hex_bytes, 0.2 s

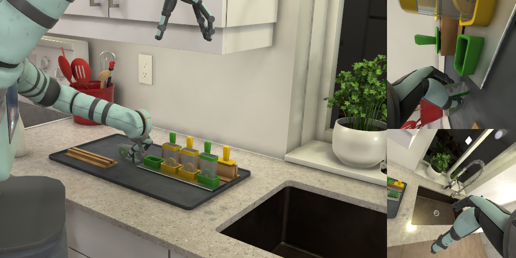R -18 100 963, 0 100 0, 97 0 26, 81, tips 13 -10 103, 18 89 104, 3 90 105. L -177 532 1447, -51 77 39, -60 0 -80, 21, tips 13 -20 105, 18 -53 106, 3 -54 105. Base. Camera 563, 1 29 96, 100 -2 0

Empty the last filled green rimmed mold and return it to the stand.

8008008008008008000008008008008008008008008008007FD7FA8057FD7BE802EB8800800800800800800800800800800800800
